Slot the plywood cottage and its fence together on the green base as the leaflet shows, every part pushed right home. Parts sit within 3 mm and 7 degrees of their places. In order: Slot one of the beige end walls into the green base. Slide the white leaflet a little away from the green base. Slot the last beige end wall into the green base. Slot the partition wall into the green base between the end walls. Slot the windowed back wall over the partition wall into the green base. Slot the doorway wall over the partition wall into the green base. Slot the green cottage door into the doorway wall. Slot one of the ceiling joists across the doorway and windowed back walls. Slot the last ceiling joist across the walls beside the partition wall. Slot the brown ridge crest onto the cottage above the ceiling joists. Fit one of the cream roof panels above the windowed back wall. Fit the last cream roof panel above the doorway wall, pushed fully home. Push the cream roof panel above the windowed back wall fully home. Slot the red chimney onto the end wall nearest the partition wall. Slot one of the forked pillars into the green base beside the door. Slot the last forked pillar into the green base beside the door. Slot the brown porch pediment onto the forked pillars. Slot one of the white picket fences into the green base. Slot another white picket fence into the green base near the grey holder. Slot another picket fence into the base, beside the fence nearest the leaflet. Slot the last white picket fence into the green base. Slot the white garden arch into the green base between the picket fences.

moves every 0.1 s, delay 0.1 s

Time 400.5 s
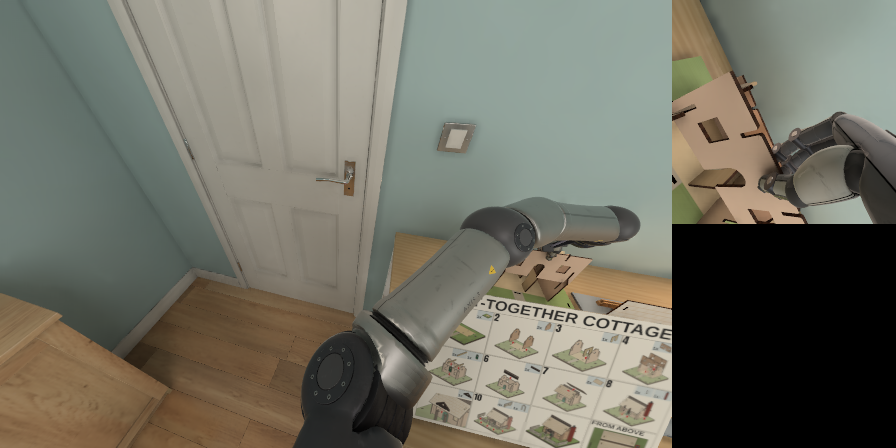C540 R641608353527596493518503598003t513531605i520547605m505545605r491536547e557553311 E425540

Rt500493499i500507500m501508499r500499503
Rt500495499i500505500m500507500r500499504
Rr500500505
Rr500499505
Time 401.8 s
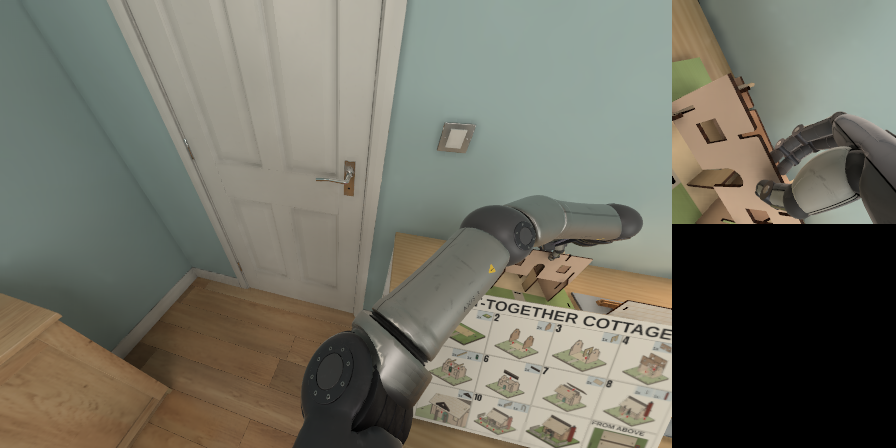C540 R640606353527596493518503598015t513526604i520553605m505553605r491534555e557552311 E425540

R498485499
R499488499
hold
hold
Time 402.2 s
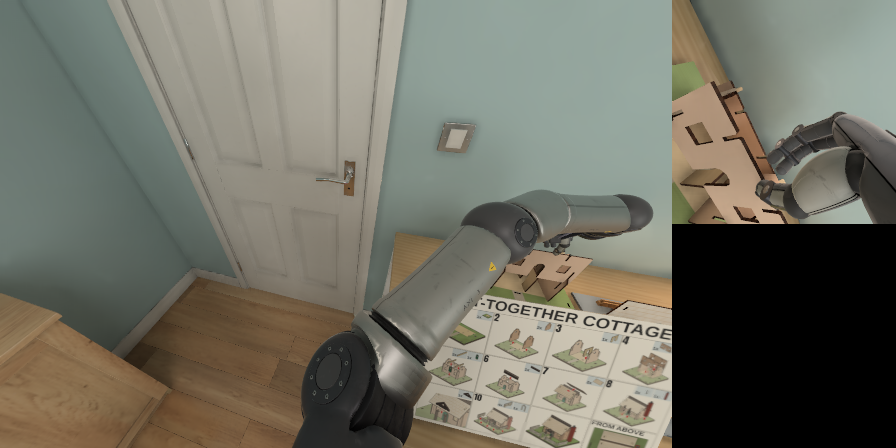C540 R640601353527596493518503598015t513526604i520553605m505553605r491534555e557550311 E425540

R498498499
Rt500502500i500498500m500497500
Rt500504500i500496500m500495500
hold
Rt500504500i500496500m500495500
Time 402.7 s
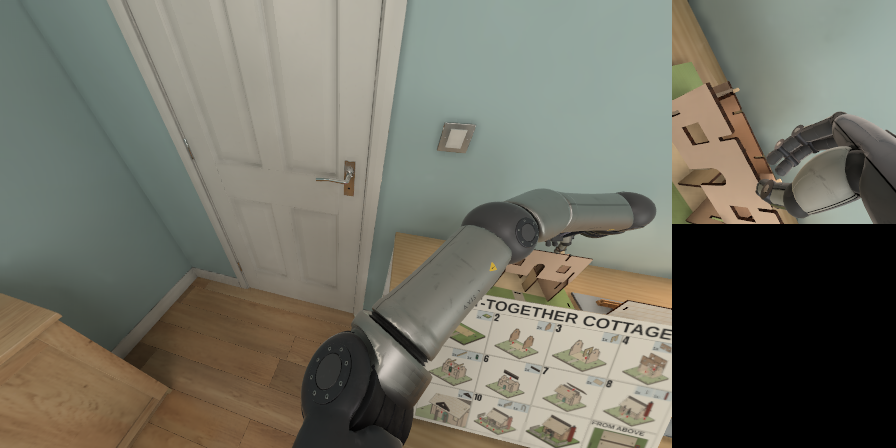C540 R640600353527596493518502598012t513527604i520552605m505551605r491534555e557550310 E425540

Rt500504500i500496500m500495500
Ri500496500m500495500
Rt500504500i500496500m500495500
Rt500504500i500495500
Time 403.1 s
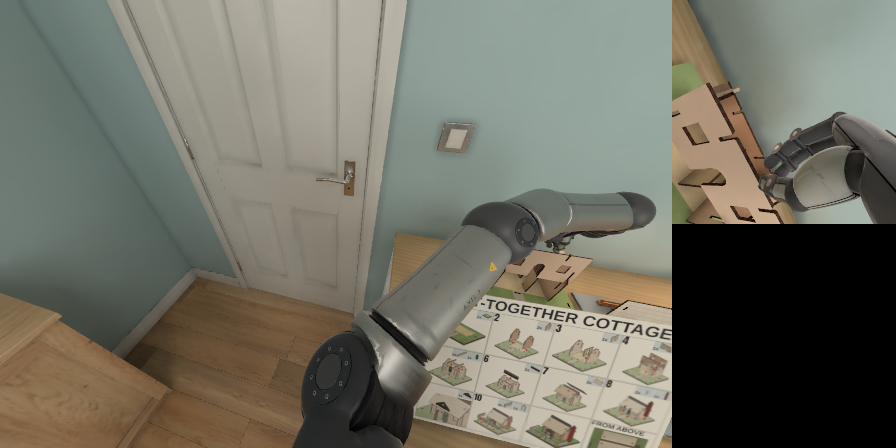C540 R640600353527596493518502598002t513532604i520547605m505545605r491534555e557550310 E425540

hold
Rt500501499i500499499m500498499
Rt501511496i499495498m499494497r500500499
Rt502520491i498491496m499490494r500500497
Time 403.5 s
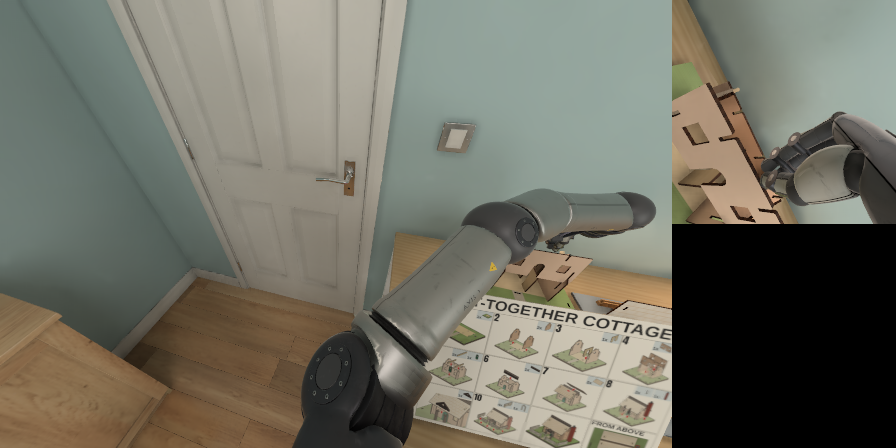C540 R640600353527596493518503598000t513534604i520543605m505542606r491534555e557550310 E425540

Rt503524488i497489495m499488493
Rt501514494i498493497m500493496
Rt500502499i499497499m501500500r500500498
Rt499497501i500499500m501502502r500500498 B497500500
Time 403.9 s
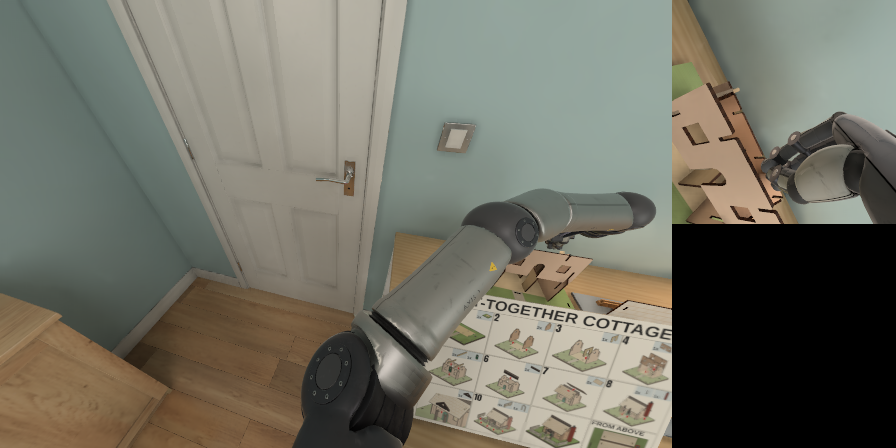C540 R640600353527596493518503598000t513541602i520543605m504537603r492534552e557550310 E425540

Rr500500498 B486500500
Rm500502501r500501498 B470500499
Ri499498499r500501499 B455500499
Rr500501500 B448500499
